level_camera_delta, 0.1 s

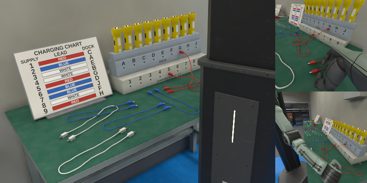R 527 555 1495, -23 90 -37, -86 -1 51, 17, tips 22 31 129, 23 82 130, 8 53 90, -14 48 79. Base. Camera 599, -3 40 92, 100 7 0

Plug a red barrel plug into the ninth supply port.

R502515499500499499501t500499500i500501500m500500499r500500499 B500500500
